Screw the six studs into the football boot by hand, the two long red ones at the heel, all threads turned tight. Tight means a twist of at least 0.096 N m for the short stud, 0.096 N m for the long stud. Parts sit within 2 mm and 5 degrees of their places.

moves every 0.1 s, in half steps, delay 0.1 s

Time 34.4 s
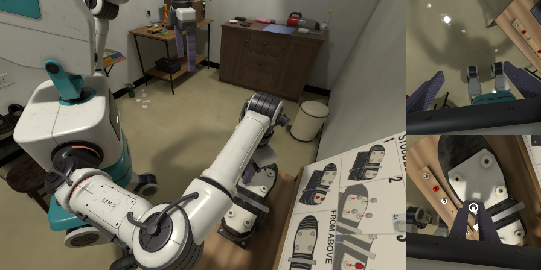C544 R532626329500600500509501400018e488575271 L484572419500600500536500407128e415528436

R500498500500604500500
R500498500500608500500
R500498500500608500500
R500498500499608502500e496486503
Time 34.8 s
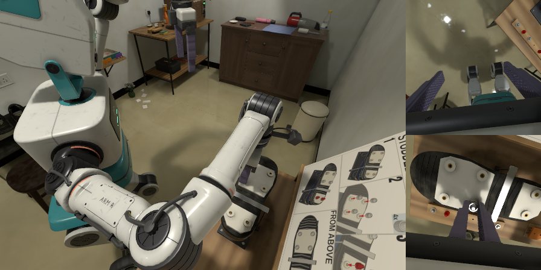C544 R532626329500600501441501419018e488574271 L484572419500600500536500407128e415528436

R500498500499608502500
R500498500498608499500
R500498500498608499500
R500498500500608500500e496488503
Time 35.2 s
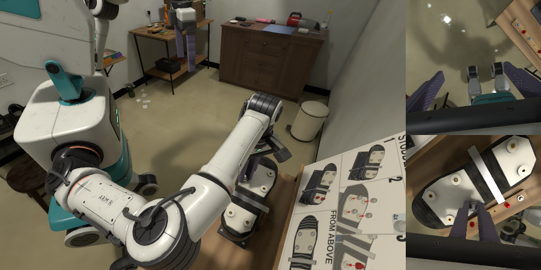C544 R533626329500600500400500500018e487572271 L484572419500600500536500407128e415528436

R500498500500610500500
R498498499500610500500
R498498499500608500500
R498498499499608502500e496486503
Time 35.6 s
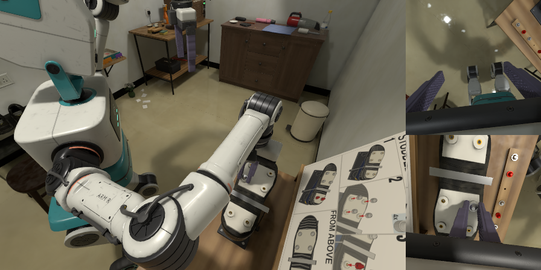C544 R533626329500600500433500574018e486570271 L484572419500600500536500407128e415528436

R498498499499608502500
R498498499500608500500
R498498499500608500500
R498498499500608500500e495486504
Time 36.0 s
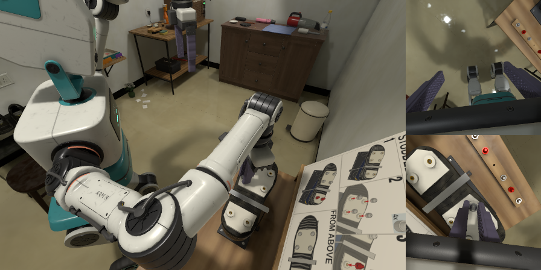C544 R533626329500600500499500600018e485568271 L484572419500600500536500407128e415528436

R498498499500610500500
R498498499499610502500
R498498499499608502500
R499498502500608500500e494484504
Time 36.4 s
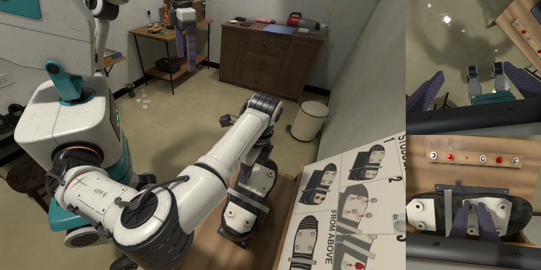C544 R533626329500600500581500559018e484565272 L484572419500600500536500407128e415528436

R499498502500606500500
R500498500500598500500
R500498500500582500510
R500498500500548500500
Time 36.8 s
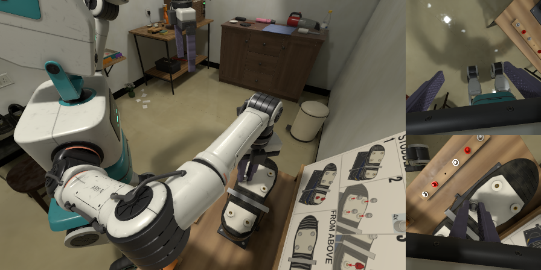C544 R533626329500600500600500496020e483563272 L484572419500600500536500407128e415528436

R500498500500516500500
hold
R500500500499494502500
R500500500499464502500
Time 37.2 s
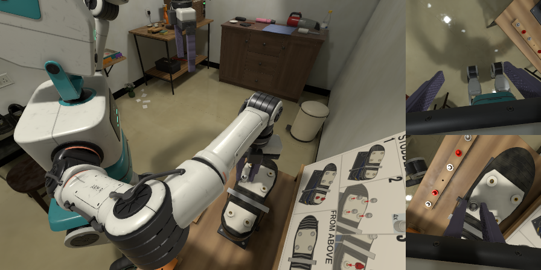C544 R533626329500600500600500498028e483562273 L484572419500600500536500407128e415528436

R500500500500430500500e501504498
R500500500501408498500
R500500500500396500500
R500500500500392500500
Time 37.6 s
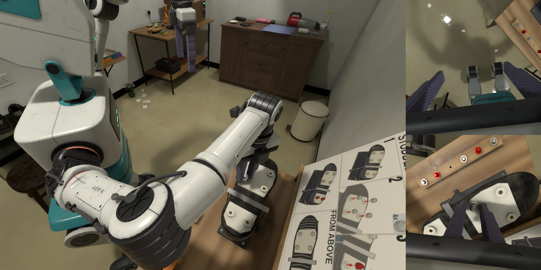C544 R533626329500600500576500565028e484564272 L484572419500600500536500407128e415528436

R500500500500392500500e502508496
R498500499500392500500
R500500500500392500500
R502500501502392501500
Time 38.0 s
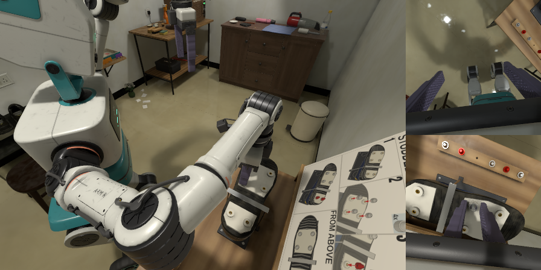C544 R532626329500600500513500599028e485567272 L484572419500600500536500407128e415528436

R500500500502392501500e502508496
R500500500501392498500
R500500500501390498500
R500500500500390500500
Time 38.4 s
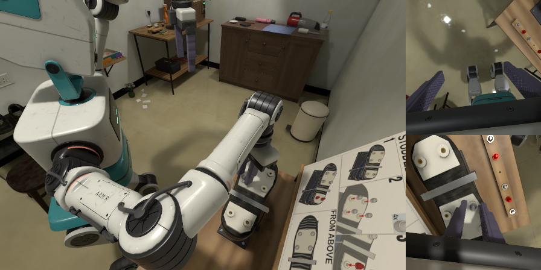C544 R533626329500600500435500576028e486569271 L484572419500600500536500407128e415528436

R500500500500392500500e503508499
R500500500500392500500
R500500500500392500500
R500500500500392500500e502504501
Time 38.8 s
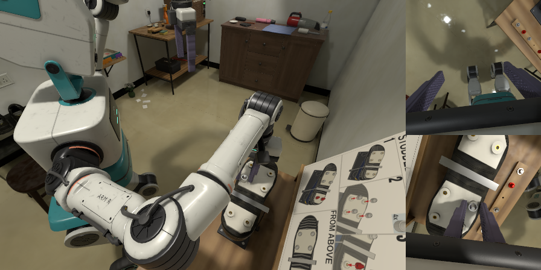C544 R533626329500600500400500492028e487572271 L484572419500600500536500407128e415528436

R500500500500392500500
R500498500500392500500
R500500500500392500500
R500502500500392500500e502502501
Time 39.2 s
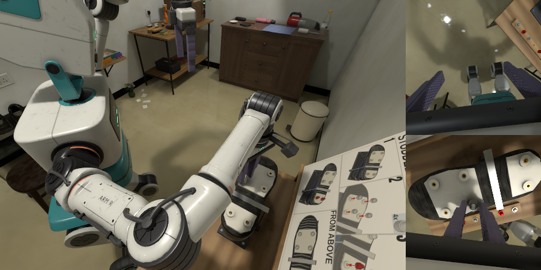C544 R533626329500600500431500428028e487573271 L484572419500600500536500407128e415528436

R500500500500392500500
R500498500500390500500
R500500500500392500494
R500502500500402500500
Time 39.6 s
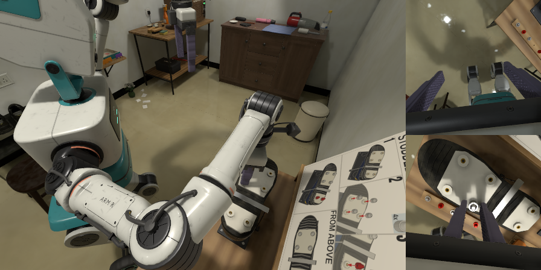C544 R533626329500600500516500401028e488575271 L484572419500600500536500407128e415528436

R500500500500418500500
R500500500500452500500
hold
hold
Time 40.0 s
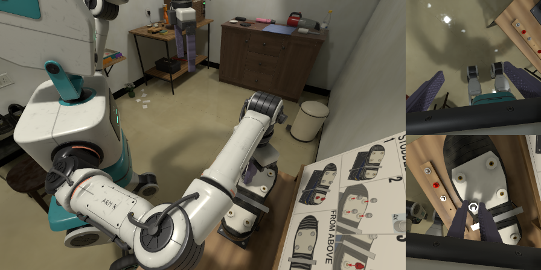C544 R533626329500600500545500411022e488576271 L484572419500600500536500407128e415528436

R500500500500500500491
hold
hold
R500500500500500500492
R500500500500500500492
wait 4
R500502500
Re498494499
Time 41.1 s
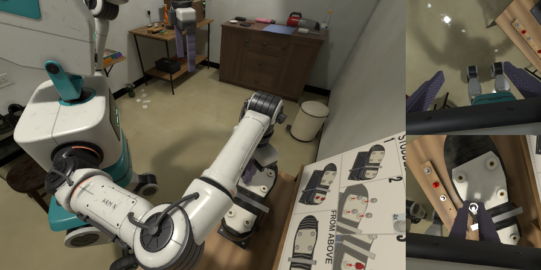C544 R533626329500600500545500411018e488576271 L484572419500600500536500407128e415528436

hold
hold
hold
R500502500500534500500
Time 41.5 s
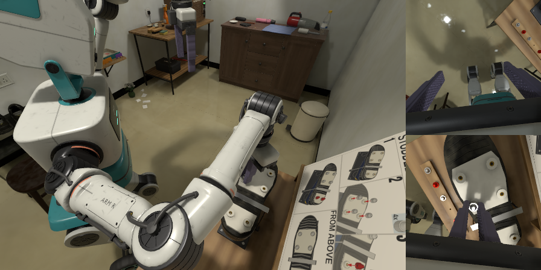C544 R533626329500600500545500411018e488575271 L484572419500600500536500407128e415528436

R500502500500568500500
R500502500500588500500
R500502500500600500500e497490501
R500502500500606500500
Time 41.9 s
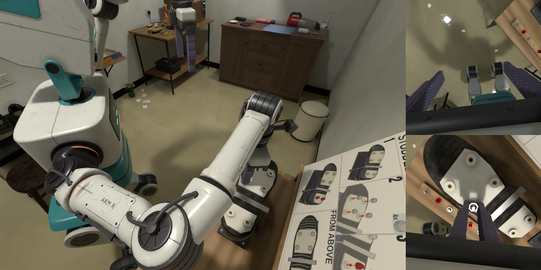C544 R533626329500600500483500401018e488574271 L484572419500600500536500407128e415528436

R500502500500608500500
R500502500499608502500
R500502500500606500500e496490500
R500502500500606500500
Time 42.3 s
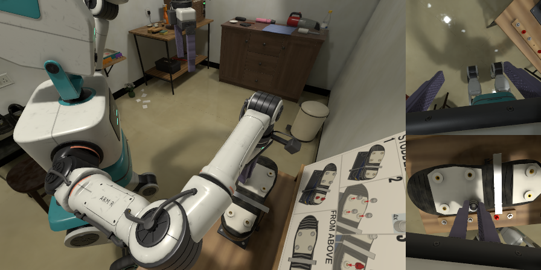C544 R533626329500600500416500446018e487572271 L484572419500600500536500407128e415528436

R500502500500608500500
R500502500500608500500
R500502500500608500500e496488500
R500502500500608500500
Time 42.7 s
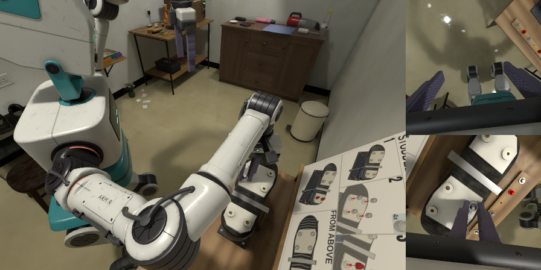C544 R533626329500600500403500526018e487571271 L484572419500600500536500407128e415528436

R500502500500608500500
R500502500500606500500
R500502500500606500500e496488503
R500502500500608500500
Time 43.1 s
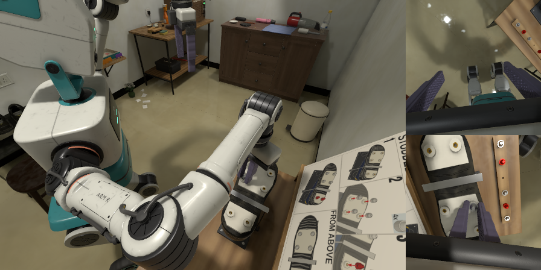C544 R533626329500600500453500588018e486569271 L484572419500600500536500407128e415528436

R500502500500608500500
R500502500499608502500
R500502500500608500500e496488503
R500502500500606500500
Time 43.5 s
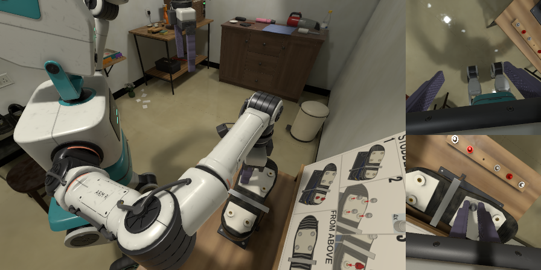C544 R533626329500600500544500590018e485567272 L484572419500600500536500407128e415528436

R500502500500606500500
R500502500500602500500e494484504
R500502500500594500500
R500502500500584500500
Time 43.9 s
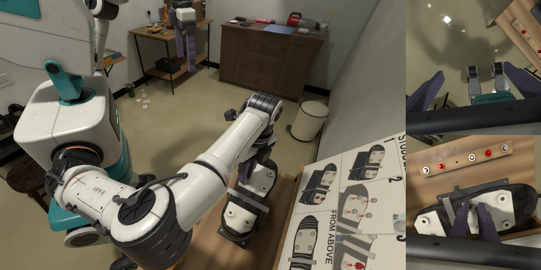C544 R533626329500600500590500544018e484564272 L484572419500600500536500407128e415528436

R500502500499574502500
R500500500499564502500
R500500500500554500500
R500500500500532500500
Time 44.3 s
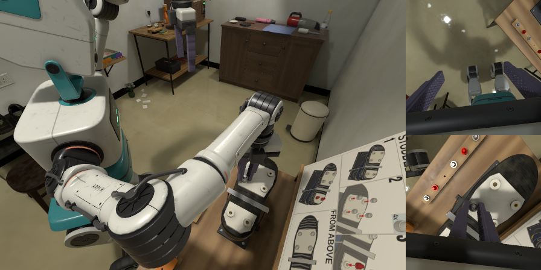C544 R533626330500600500600500496018e484562273 L484572419500600500536500407128e415528436

hold
R500500500500502500500
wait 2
R500500500500500500517
hold
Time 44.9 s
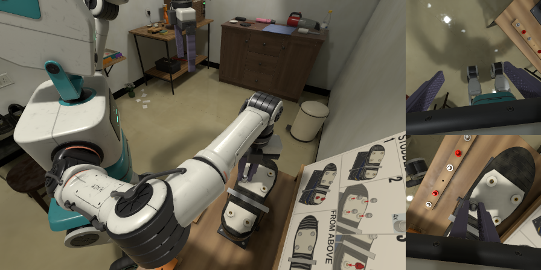C544 R533626329500600500600500491018e484562273 L484572419500600500536500407128e415528436

hold
hold
R500500500500496500500
R500496500500476500500
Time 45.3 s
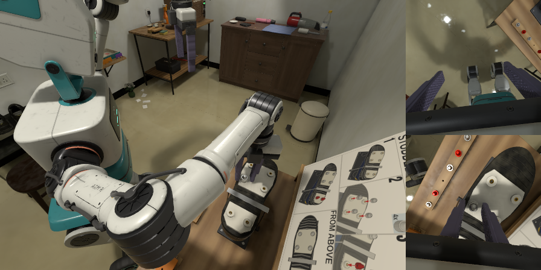C544 R533626329500600500600500495035e484562273 L484572419500600500536500407128e415528436

R500488500500452500500
R500478500500428500500e499496502
R500468500500410500500e497494501
R495464497500402500500e496498498
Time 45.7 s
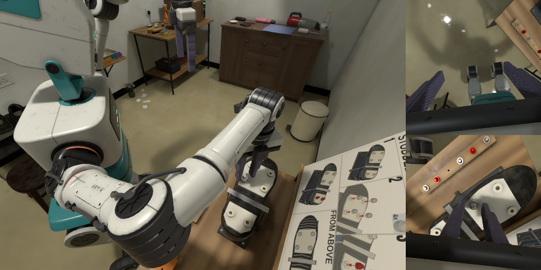C544 R532620329500600500586500552035e484562273 L484572419500600500536500407128e415528436

R487464495500402500500e495500493
R473470491500402500500e491504482
R460480486500400500500e486508470
R448490483502400501500e482516461
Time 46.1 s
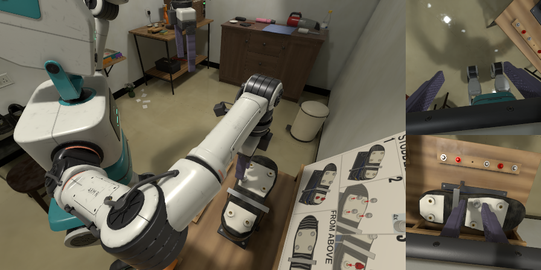C544 R525615327500600500526500597035e482563269 L484572419500600500536500407128e415528436

R441496479502402501500e481520459
R439498478500402500500e480520460
R438500480499400502500e481522463
R438506480499400502500e480524465
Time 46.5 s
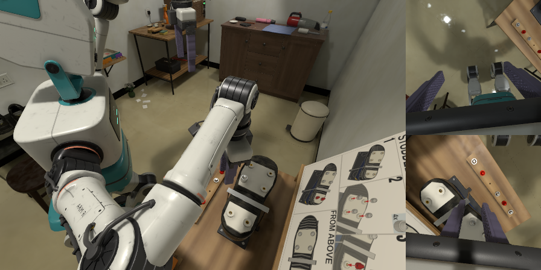C544 R513614323501600500460500592035e477568260 L484572419500600500536500407128e415528436

R439514478499402502500
R443522480499402502500
R447532482499402502500
R454542485501402503500
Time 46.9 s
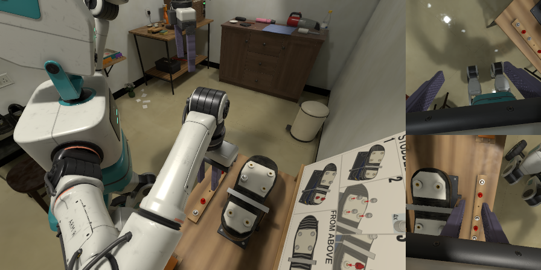C544 R501619318501600500408501538035e473575253 L484572419500600500536500407128e415528436

R463550488501402503500e481530475
R473558491499400502500
R481562493500400500500
R488564496502402501500
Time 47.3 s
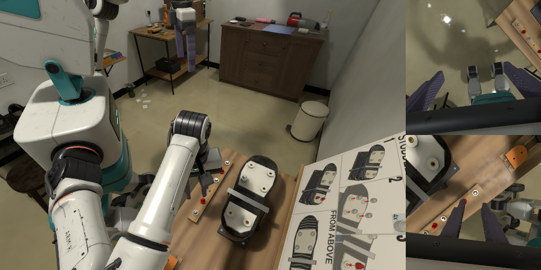C544 R494632316500600500407500463035e469582248 L484572419500600500536500407128e415528436

R494564499502404501500
R498562499500420500500
R500556500500442500500
R500546500500468500500
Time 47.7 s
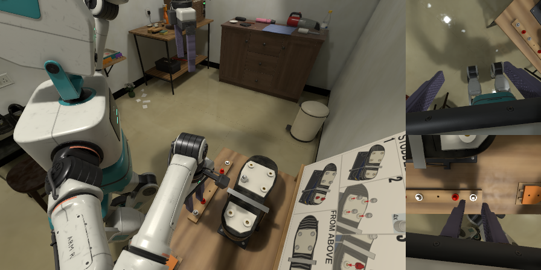C544 R493647316500600500447500415035e468588246 L484572419500600500536500407128e415528436

R500536500
R500526500
R500516500500500500500
hold
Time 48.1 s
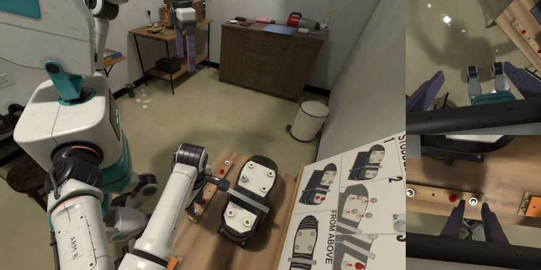C544 R493652316500600500448500414035e468589245 L484572419500600500536500407128e415528436

hold
hold
Re496488498
hold
Re497482501
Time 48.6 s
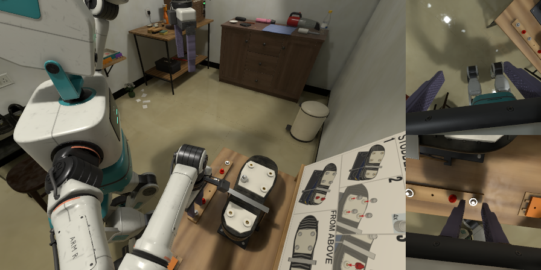C544 R493652316500600500448500414035e467588245 L484572419500600500536500407128e415528436

Re496476500
Re496478500
Re496478503
Re496476503
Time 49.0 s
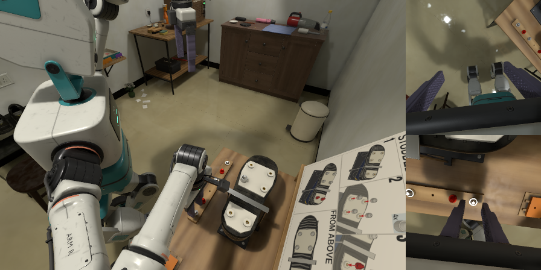C544 R493652316500600500448500414035e467583246 L484572419500600500536500407128e415528436

R500500500e495474502
Re494470504
Re495470506
hold
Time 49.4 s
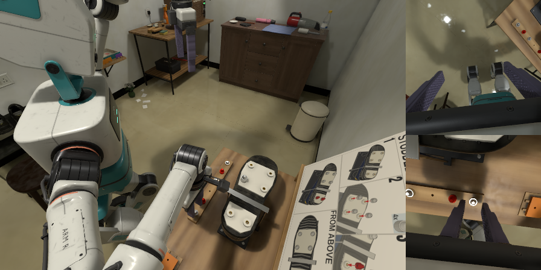C544 R493652316500600500448500414035e465576247 L484572419500600500536500407128e415528436

hold
hold
R500504500
R500510500
